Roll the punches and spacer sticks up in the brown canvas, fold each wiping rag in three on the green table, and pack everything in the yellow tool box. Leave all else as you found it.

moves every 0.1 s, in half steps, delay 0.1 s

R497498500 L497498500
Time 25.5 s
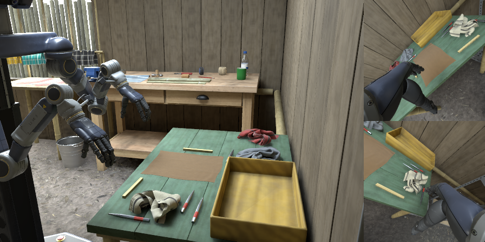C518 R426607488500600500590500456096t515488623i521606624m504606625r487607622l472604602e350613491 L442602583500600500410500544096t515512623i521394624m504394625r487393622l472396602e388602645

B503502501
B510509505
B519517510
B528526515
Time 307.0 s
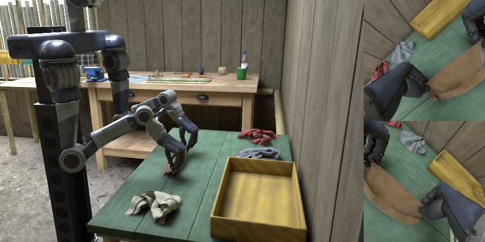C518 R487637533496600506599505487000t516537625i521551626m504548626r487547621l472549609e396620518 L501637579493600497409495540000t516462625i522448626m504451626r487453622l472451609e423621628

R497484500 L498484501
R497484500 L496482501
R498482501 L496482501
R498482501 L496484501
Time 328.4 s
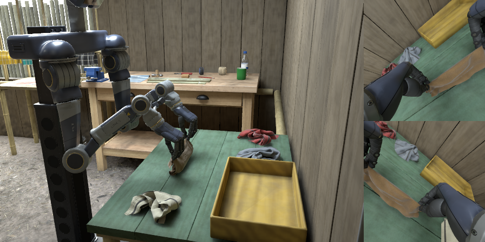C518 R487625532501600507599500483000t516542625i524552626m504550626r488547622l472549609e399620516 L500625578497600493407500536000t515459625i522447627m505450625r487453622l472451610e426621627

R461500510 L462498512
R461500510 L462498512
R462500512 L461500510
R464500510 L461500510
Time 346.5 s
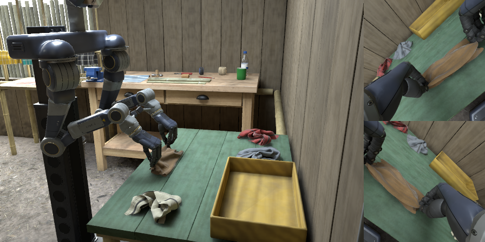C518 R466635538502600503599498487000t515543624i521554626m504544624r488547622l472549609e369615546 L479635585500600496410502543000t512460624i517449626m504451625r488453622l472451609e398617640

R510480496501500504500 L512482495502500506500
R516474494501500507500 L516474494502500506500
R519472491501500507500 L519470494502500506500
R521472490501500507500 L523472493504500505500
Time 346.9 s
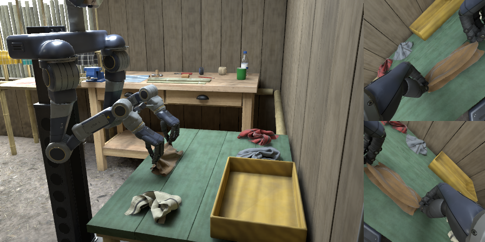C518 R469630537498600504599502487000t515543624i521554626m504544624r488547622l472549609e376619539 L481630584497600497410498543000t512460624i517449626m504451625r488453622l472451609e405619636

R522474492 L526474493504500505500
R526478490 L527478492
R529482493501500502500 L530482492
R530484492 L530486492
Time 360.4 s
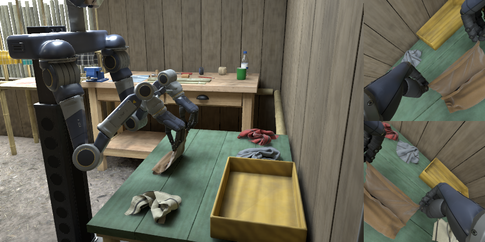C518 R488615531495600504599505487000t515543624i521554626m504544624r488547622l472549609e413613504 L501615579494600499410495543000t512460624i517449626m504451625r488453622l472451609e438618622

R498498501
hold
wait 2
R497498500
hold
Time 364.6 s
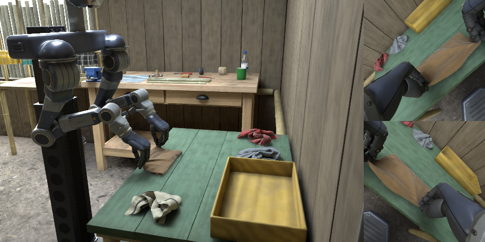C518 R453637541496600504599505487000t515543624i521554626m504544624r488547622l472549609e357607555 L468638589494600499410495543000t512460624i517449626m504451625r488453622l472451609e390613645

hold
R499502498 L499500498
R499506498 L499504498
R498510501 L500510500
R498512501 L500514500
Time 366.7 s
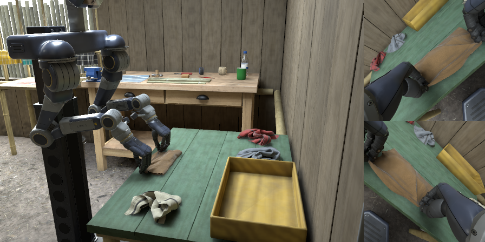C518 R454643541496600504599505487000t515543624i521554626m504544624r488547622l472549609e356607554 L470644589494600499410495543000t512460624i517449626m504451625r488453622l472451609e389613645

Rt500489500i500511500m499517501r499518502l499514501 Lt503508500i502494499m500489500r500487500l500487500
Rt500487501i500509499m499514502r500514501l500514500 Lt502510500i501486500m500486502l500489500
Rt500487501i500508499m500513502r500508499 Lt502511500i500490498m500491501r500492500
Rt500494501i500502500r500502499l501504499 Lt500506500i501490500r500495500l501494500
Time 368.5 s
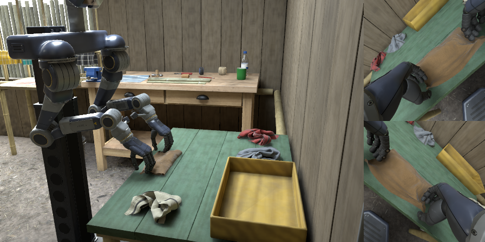C518 R454642541496600504599505487031t515524624i521570626m504570625r487571622l472572609e357608554 L470642589494600499410495543031t515476624i521430625m504430625r487430622l473427609e390613644

R507474496 L509474498
R512476495 L514476495
R516478494 L522478494
R523484496502500499500 L525484492499498498500
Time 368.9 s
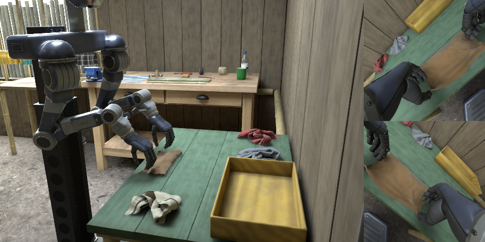C518 R456637540496600504599505487032t515524624i521570626m504570625r487571622l472572609e360610551 L472637589494600499410495543032t515476624i521429625m504430625r487429622l473427609e394615642

R527490495 L526490490497498497500
R527494495502500496500 L528496489497498497500
R526496496500500494500 L528498489496496495500
R523500496500500494500 L523498490496496495500
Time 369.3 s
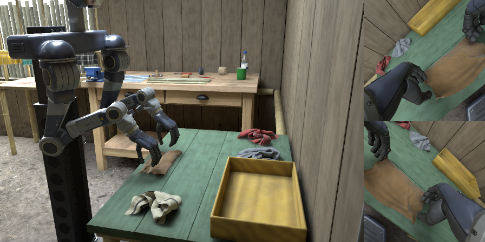C518 R462635539497600505599503487032t515524624i521570626m504570625r487571622l472572609e367615547 L478635586495600498409497542032t515476624i521429625m504430625r487429622l473427609e400618639

R517500496500500494500 L519498491497496497500
R510498496 L512500495
R504498499 L504500499499500498500
hold
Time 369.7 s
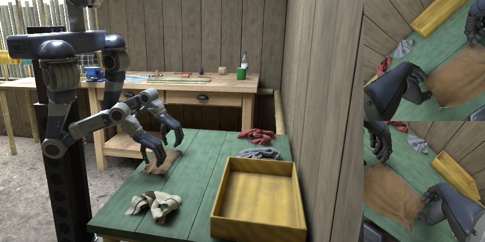C518 R466635538500600505599500487032t515524624i521570626m504570625r487571622l472572609e370616544 L482635584497600496408499540032t515476624i521429625m504430625r487429622l473427609e403619637

hold
R498500501t500498500i500501500m500502500r500501500l500502500 L497500500t500502500i500499500m500498500r500498500l500499500
R498504501500502497500 L499502498499498498500
R497508500500506494500m500501500r500501500 L499508498496494495500
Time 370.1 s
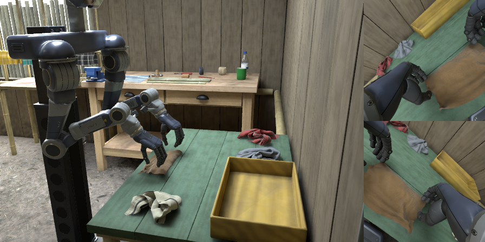C518 R466635538501600505599500487033t515523624i521571626m504571625r487571622l472573609e370616544 L483635584498600495408500540033t515477624i521429625m504429625r487429622l473427609e403619637

R496514498501508492500 L497514500495492494500
R497518500501510489500 L497518500495490491500
R497520500501510489500 L499520498494490490500
R497518500501508492500 L499520498493492492500
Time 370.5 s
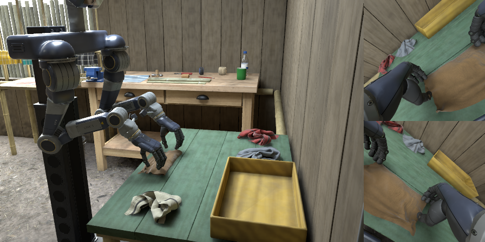C518 R466638538508600505598494480035t515522624i521571626m504572625r487572622l472574609e365613549 L483639584504600492406506534035t515478624i521428625m504428625r487428622l473426609e398617640

R497518500500504494500 L500518500
R497516500e491490514 L500516500
R500514500e496494511 L500514500
R500512500 L497510500
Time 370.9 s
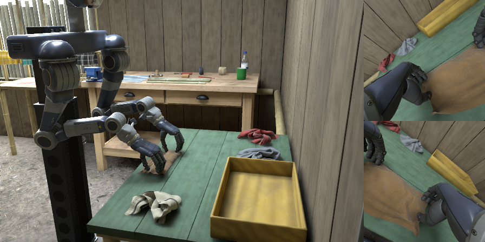C518 R466643538511599505597490478035t515522624i521571626m504572625r487572622l472574609e360610554 L483643584506599489405509531035t515478624i521428625m504428625r487428622l473426609e394616642

R498510501 L497508500
L499506498
R500502500 L500504500
hold
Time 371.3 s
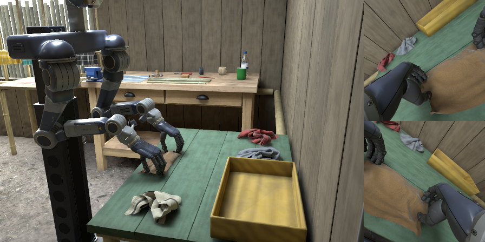C518 R466644538511599505597490478035t515522624i521571626m504572625r487572622l472574609e360609554 L483644584506599489405509531035t515478624i521429625m504428625r487428622l473426609e394615642

hold
Rt501504501i500494500m500496500r500495500l500495500 Lt500496500i500503500m500504500r500505500l500504500
Rm500495500 Li500504500m500505500r500506500
Rt500505500i500493500m500495500r500495500l500495500 Lt500496500m500505500r500506500l500504500
R500504500t500506500i500493500m500495500r500494500l500495500 Lt500496500i500504500m500505500r500506500l500505500
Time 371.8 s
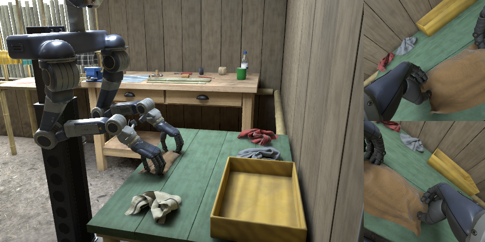C518 R466644538511599505597490478026t515525625i521566626m504567625r487567622l472569609e360610554 L483644584506599489405509531028t515475624i521432625m504432625r487433622l473430609e394616642

Rt500506500i500493500m500495500r500494500l500495500 Lm500505500r500506500l500505500
Rt500505500i500493500m500495500r500494500l500495500 Lt500497500i500504500m500505499r500506500l500505500
Rt500505500i500493500m500495500r500494500l501495500 Lt500497500i500504500m500505499r500506499l500506500
Rt500505500i500493500m500495500r500494500l501495500 Lt500496500i500504500m500505500r500506499l500506500
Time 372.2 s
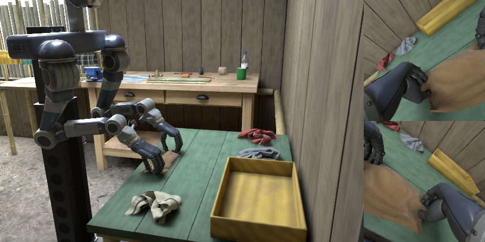C518 R466644538511599505597490478015t515531625i521558626m504562625r487561622l472564609e360610554 L483644584506599489405509531021t515472624i521435625m504437625r487439622l472435609e394616642

Rt500505500i500492499m500495500r500494500l500495500 Lt500496500i500504500r500506500l500506500
Rt500505500i500492499m500495500r500494500l500495500 Lt500496500i500504500m500504500r500505500l500506500
Rt500506500i500493498m500495500r500494500l500495500 Lt500496500i500504500m500505500r500505500l500506500
Rt500507500m500495500r500494500l500495500 Lt500496500i500504500m500505500r500505500l500506500
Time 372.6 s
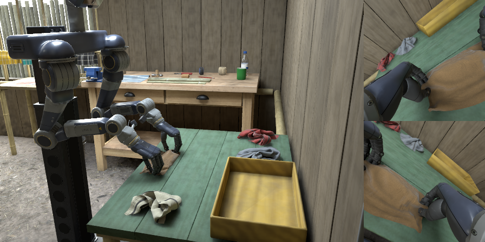C518 R466644538511599505597490478004t515535625i522551626m504556626r487553622l472558609e360610554 L483644584506599489405509531011t516468624i521440625m504442625r487446622l472443610e394616642

Rt500503499i499497499m500494500r500494500l500495500 Lt499496500i500505500m500505500r500505500l500506500
Rm500494499l500495500 Lt499496500i500505500m500505500r500504500l501505500
Rm500494499l500495500 Lt499495500i500505500m500505500r500503500
Rt501517495i499492497m500498498 Lt500495500i500506500m500505500
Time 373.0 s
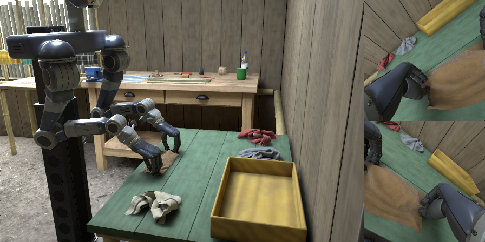C518 R467644538511599505597490478000t515535625i521550625m504550626r487547622l472551609e360610554 L483644584506599489405509531003t515464624i521445626m504448626r487452622l472450610e394615642

Rt502527490i498486494m501496497 Lt500494500i500506499m500505499
R497502500t503535485i498482491m501494495 Lt500493499i500507498
Rm501493496 Lt500491497
Ri500481491 Lt502480493i499512496m500507497
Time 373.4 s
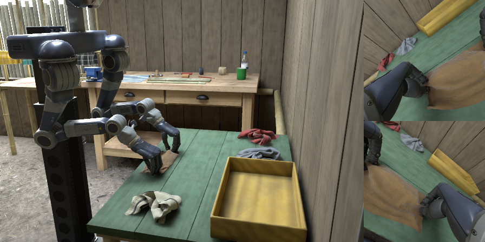C518 R466644538511599506597490478000t514537625i519551626m504551625r487547622l472549609e360609554 L483644584506599489405509531000t515463626i522447626m504450627r487453622l473451610e394615642

Lt503470487i498517493m501510495
Lt503468485i497519492m501510494
L498504501
R500502500
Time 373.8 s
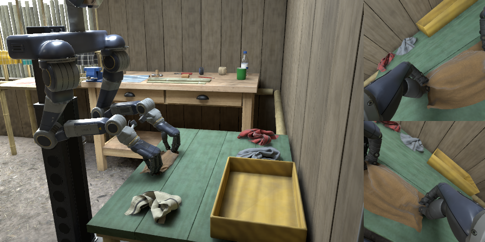C518 R466644538511599505597490478000t516538625i523551626m504551625r487547622l472549609e360609554 L483644584506599489405509531000t515462625i523448626m505450626r487453622l473451610e394615642

L498506501m500511495
hold
hold
Lt504469486
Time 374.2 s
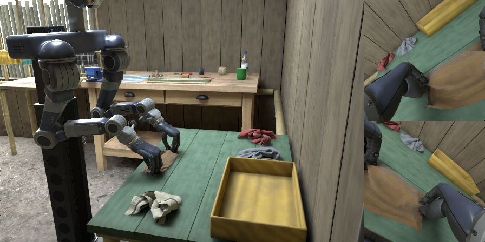C518 R466644538511599505597490478000t516538625i523551626m504551625r487547622l472549609e360609554 L483644584506599489406510531000t515461625i523449626m502452626r487453622l473451610e394615642

hold
Lt504468485i496519491
hold
hold
hold
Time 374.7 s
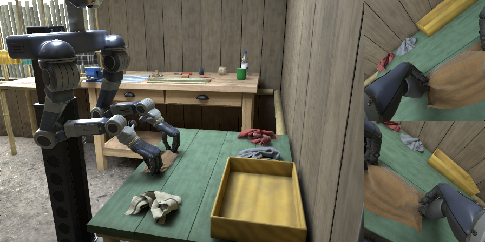C518 R466644538511599505597490478000t516538625i523551626m504551625r487547622l472549609e360609554 L483644584506599489406510531000t515461625i523448626m502452626r487453622l473451610e394615642

Li496520491
L500506500
Lt503469486
hold
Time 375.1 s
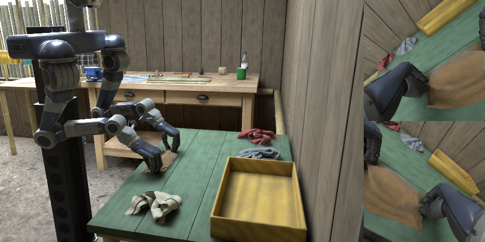C518 R466644538511599505597490478000t516538625i523551626m504551625r487547622l472549609e360609554 L483644583506599489406510531000t515461625i522448626m502452626r487453622l473451610e394615642

hold
hold
hold
hold
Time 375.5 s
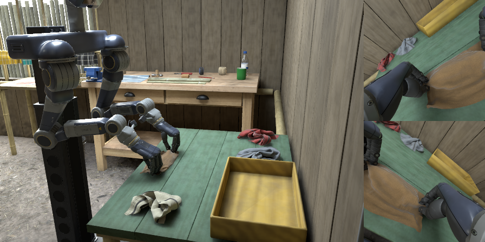C518 R466644538511599505597490478000t516538625i523551626m504551625r487547622l472549609e360609554 L483644583506599489406509531000t515460625i522447626m502452626r487453622l473451610e394615642

hold
hold
L500504500
R499496498 L501500502
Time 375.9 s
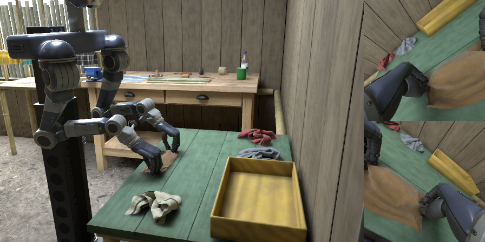C518 R466644538511599505597490478000t516538625i523551626m504551625r487547622l472549609e360609554 L483644583506599489405509531000t515460625i522447626m502452626r487453622l473451610e394615642

R502492499 L501494502
R502488499 L501488502
R502484499 L500486500
R502482499 L500484500
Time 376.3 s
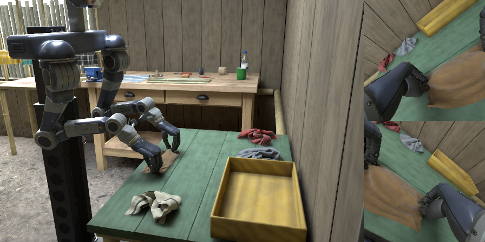C518 R467642538511599505597491478000t516538625i523551626m504551625r487547622l472549609e361610553 L483642584506599489405509531000t515460625i523447626m502452626r487453622l473451610e394616641

R500484497 L500484500
R500486497 L500484500
R502488499 L500486500
R502492499 L500492500
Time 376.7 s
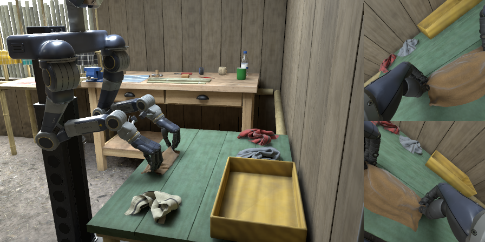C518 R467639538511599505597490478000t516539625i523551626m504551625r487547622l472549609e362611552 L483639584506599489405509531000t515459625i523447626m502452626r487453622l473451610e395616641

L500496500
R497496500
R497498500
hold
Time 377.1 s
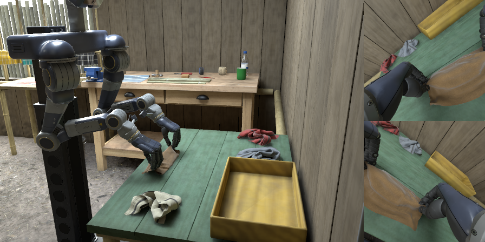C518 R467638538511599505597490478000t516539625i523551626m504551625r487547622l472549609e362611552 L484639584506599489405509531000t515459625i523447626m502452626r487453622l473451610e396616641

hold
hold
hold
hold
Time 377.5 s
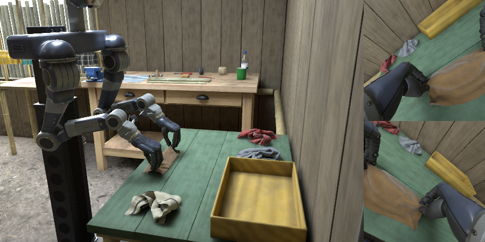C518 R467638538511599505597490478000t516539625i523551626m504551625r487547622l472549609e362611552 L484639584506599489405509531000t515459625i523447626m502452626r487453622l473451610e396616641

R500498500
R500494500501500502500 L500494500
R502492499500500503500 L500492500501500502500
R503488497500498503500 L500488500503502503500
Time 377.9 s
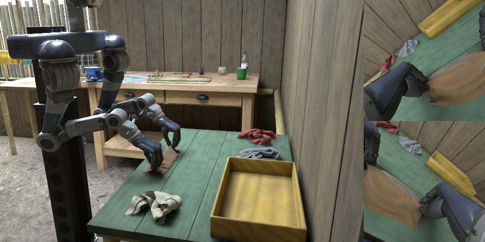C518 R468638538510599506597491478000t516539625i523551626m504551625r487547622l472549609e363612552 L484638584506599490405509531000t515459625i523447626m502452626r487453622l473451610e396617641

R503486497501498504500 L500486500503504503500
R503486497501498504500 L500486500501502504500
R504486499501498504500 L500486500501502504500
R504486499501496504500 L501486502503502503500
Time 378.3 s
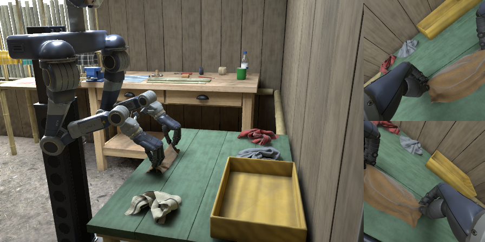C518 R469635537507600506598494479000t516539625i523551626m504551625r487547622l472549609e367614548 L484636584503600491406506533000t515459625i523447627m502452626r487453622l473451610e399618639

R503486497501496504500 L501486502504502505500
R500488497500498503500 L500488500501502504500
R500490497500498503500i496480491 L500490500500502503500
R500492500 L500492500
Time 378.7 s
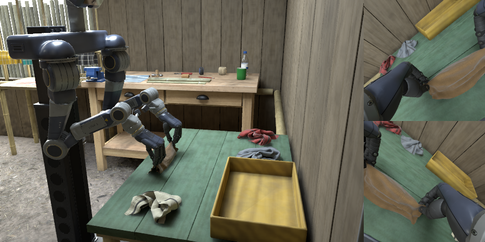C518 R469633537504600507598497481000t516539625i523551626m504551625r487547622l472549609e372617544 L484633584500600492406502535000t515459625i523447627m502452626r487453622l473451610e403619637

hold
hold
hold
hold
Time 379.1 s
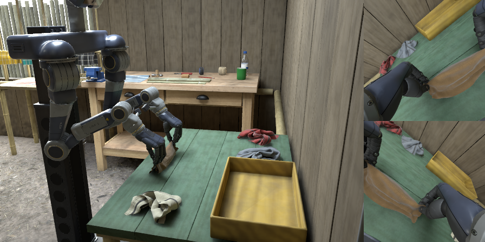C518 R470632537503600507598498482000t515539625i522551626m504551625r487547622l472549609e373618542 L485633584499600492406502535000t515459625i523447627m502452626r487453622l473451610e404619636

hold
hold
R497496500 L496496501
R496490501 L494490502
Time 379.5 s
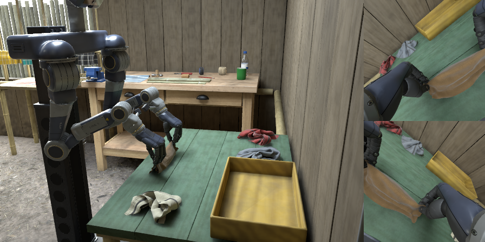C518 R470632537503600507598498482000t515539625i522551626m504551625r487547622l472549609e373618542 L484633584499600492406502535000t515459625i523447627m502452626r487453622l473451610e404619637

R493484501 L490486504
R489484502 L487484503
R487484503 L483484504
R483486504 L481486506
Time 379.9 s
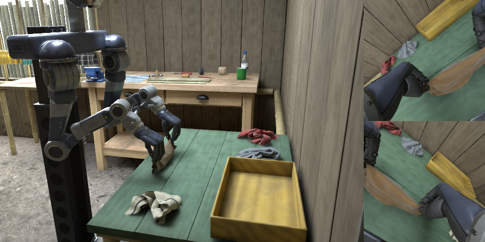C518 R468630537504600507598498482000t515539625i522552626m504551625r487547622l472549609e373618542 L483630584499600492406502535000t515459625i523447627m502452626r487453622l473451610e404619637

R478490506 L480490507501500502500
R476494505 L477494507
R476498505 L477496507
R478500506 L477500507
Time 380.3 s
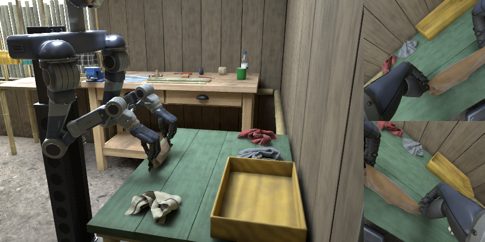C518 R464628538503600507598498482000t515539625i522552626m504551625r487547622l472549609e370616545 L478629586499600493406501535000t515459625i523447627m502452626r487453622l473451610e402618638

R478504506 L478504506
R481508503 L480508504
R487512503 L484510503
R493514501 L493514501
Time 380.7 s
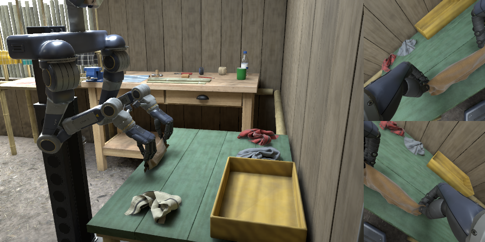C518 R460630539503600507598498482000t515539625i522551626m504551625r487547622l472549609e364613549 L474630587499600493406501535000t515459625i523447627m502452626r487453622l473451610e396616641

R500516500 L500518500
R510514496 L507516499
R514512495 L514512498
R516510494e519508494 L519510494
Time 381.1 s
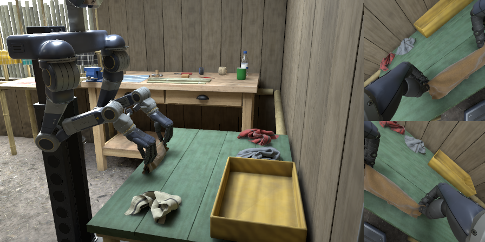C518 R461633539503600507598498482000t515539625i522551626m504551625r487547622l472549609e362612551 L475634586499600493406501535000t515459625i523447627m502452626r487453622l473451610e394616642

R519510494500500503500e525512492 L519510494
R520510496501500504500e533518480 L519510494501502504500
R520510496502498509500e539522469 L520510496504502507500
R520510496502498509500e545522461 L522510494505502509500
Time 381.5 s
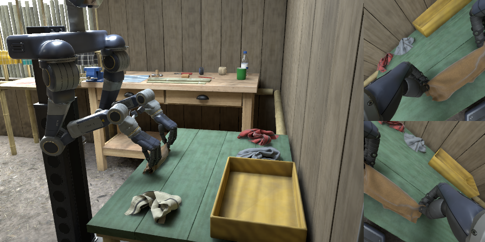C518 R465636538501600507598501482000t515539625i522551626m504551625r487547622l472549609e367614548 L479636585497600494407499536000t515459625i523447627m502452626r487453622l473451610e398617640

R520510493502498511500e546520455 L520508493504502510500
R516508494502498511500e543518455 L517508496504502510500
R512506495502498509500 L513506497502502509500
R506504498 L507502496
